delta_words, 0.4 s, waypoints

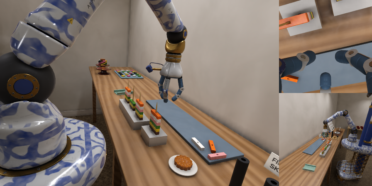R 134 221 647, -1 100 -1, 42 1 91, 35, tips 0 -25 147, 22 12 147, -22 13 147. Base. Camera 383, 2 31 95, 100 -7 0

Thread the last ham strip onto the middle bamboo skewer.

R right 98 down 55 near 101 ccw 25 close 1i500500500m500500500
